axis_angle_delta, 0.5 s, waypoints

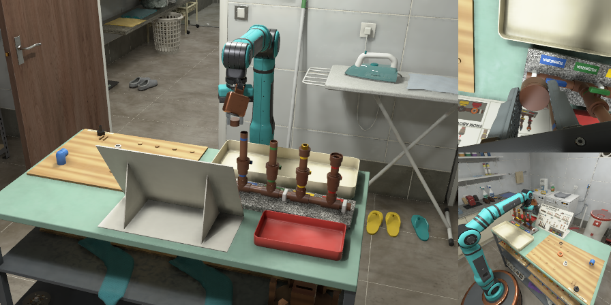R 547 320 1111, 0 -1 -100, -80 60 -1, 32. Base. Camera 1664 1472 1811, -61 -65 -46, -73 68 2

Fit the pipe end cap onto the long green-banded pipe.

position: -1.2 13.6 2.6; rotation: 0.88 0.47 0.05 0.4; gripper: 2.3
base: 0.0 0.0 0.0
